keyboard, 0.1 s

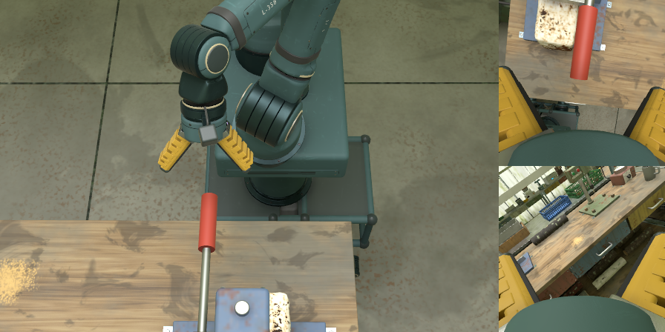R -401 993 1241, -50 7 -86, -80 33 50, 87. L -87 940 524, -1 86 -50, -100 0 2, 87. Camera 2232, -2 87 49, 100 2 0

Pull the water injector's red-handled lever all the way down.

esc
